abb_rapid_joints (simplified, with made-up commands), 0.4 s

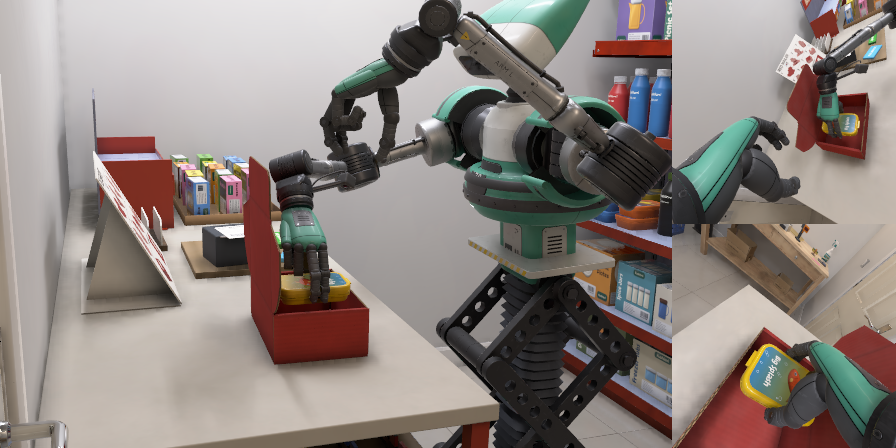R joints 76 5 -70 69 86 -69 -34, 491 146 981, 0 0 -100, 0 100 0, 76, tips 16 6 124, 24 99 125, 6 94 125, -11 43 56, -22 42 51. L joints 95 73 -53 89 109 -90 -23, 471 356 1246, 5 -6 -100, -70 71 -8, 50, tips 15 -14 124, 24 -79 125, 6 -80 125, -10 -40 66, -22 -39 60. Torso joints 295. Base. Camera 789 1403 1379, -25 -94 -22, -97 26 1
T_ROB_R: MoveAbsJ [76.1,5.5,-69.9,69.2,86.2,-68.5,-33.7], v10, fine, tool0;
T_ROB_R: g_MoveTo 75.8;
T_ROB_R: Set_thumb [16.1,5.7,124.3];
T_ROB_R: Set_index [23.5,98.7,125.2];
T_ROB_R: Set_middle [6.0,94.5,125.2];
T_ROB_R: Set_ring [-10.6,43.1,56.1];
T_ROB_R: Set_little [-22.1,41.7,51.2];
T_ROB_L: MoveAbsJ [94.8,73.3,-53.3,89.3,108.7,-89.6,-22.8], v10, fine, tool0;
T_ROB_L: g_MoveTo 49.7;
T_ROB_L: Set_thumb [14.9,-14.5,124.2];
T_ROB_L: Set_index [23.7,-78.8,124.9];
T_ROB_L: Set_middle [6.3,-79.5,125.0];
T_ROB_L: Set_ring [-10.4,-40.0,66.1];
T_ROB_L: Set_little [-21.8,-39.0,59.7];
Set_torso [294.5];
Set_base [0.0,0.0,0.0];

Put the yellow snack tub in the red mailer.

T_ROB_R: MoveAbsJ [71.4,4.2,-73.0,64.6,84.9,-62.5,-38.3], v200, fine, tool0;
T_ROB_R: g_MoveTo 61.1;
T_ROB_R: Set_thumb [16.1,26.8,123.3];
T_ROB_R: Set_index [23.2,91.2,127.5];
T_ROB_R: Set_middle [6.0,83.5,125.2];
T_ROB_R: Set_ring [-10.3,43.0,55.9];
T_ROB_R: Set_little [-21.7,41.7,51.2];
T_ROB_L: MoveAbsJ [94.6,73.5,-53.3,89.3,108.8,-89.5,-23.0], v10, fine, tool0;
T_ROB_L: g_MoveTo 49.1;
T_ROB_L: Set_thumb [15.0,-14.6,124.2];
T_ROB_L: Set_middle [6.3,-78.9,125.0];
T_ROB_L: Set_little [-21.5,-39.0,59.8];
Set_base [0.0,0.1,0.0];
